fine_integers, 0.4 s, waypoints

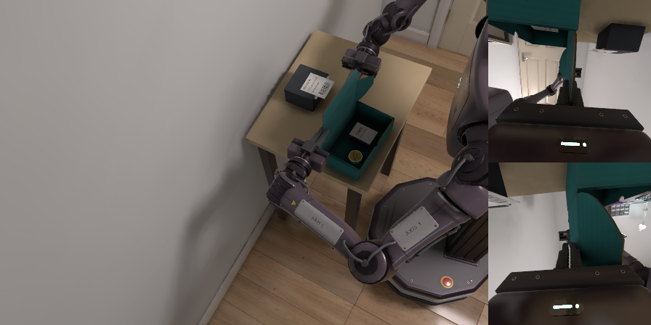R 419 -114 1005, 19 97 -17, -98 20 0, 3. L 452 51 1006, -22 -96 -18, 98 -22 0, 3. Base. Camera 271 695 2184, 28 -37 -88, -93 -33 -16
41909,-11445,100457,-11736,14391,9894,322,45185,5055,100646,15145,12118,-12712,327,0,0,0

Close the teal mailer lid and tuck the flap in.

43397,-16971,100499,-11671,14433,9843,4037,45182,4653,100628,15022,12169,-12613,0,-5,-5,2
